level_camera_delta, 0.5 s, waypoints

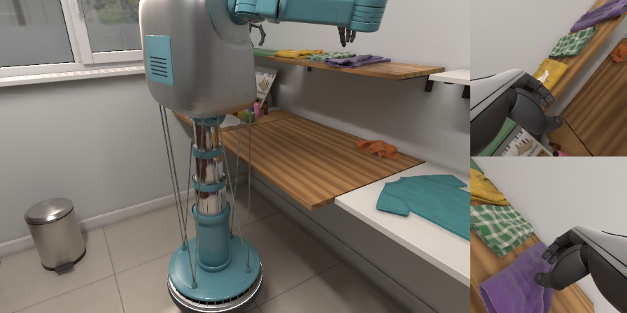R 446 75 1270, 21 95 23, 64 -31 70, 29, tips 15 25 125, 21 69 126, 4 69 125. L 102 95 1544, 17 98 5, -95 18 -26, 29, tips 15 -25 124, 21 -69 125, 4 -69 125. Base. Camera 1328, -1 41 91, 100 2 0

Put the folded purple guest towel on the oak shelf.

R653533534486559522499t500501500i500500500m500500501 L500500500500500500501t500500500i500500500m500500500 B500500500
